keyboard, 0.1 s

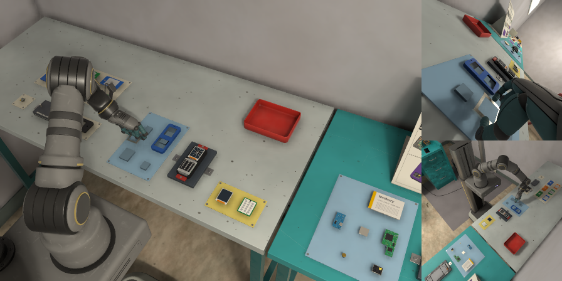R -297 936 805, 6 100 1, 88 -5 -47, 22, tips 14 15 91, 14 62 92, 5 38 53. Base. Camera 962, -5 77 64, 100 7 0

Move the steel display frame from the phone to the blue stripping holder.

> f4 x15
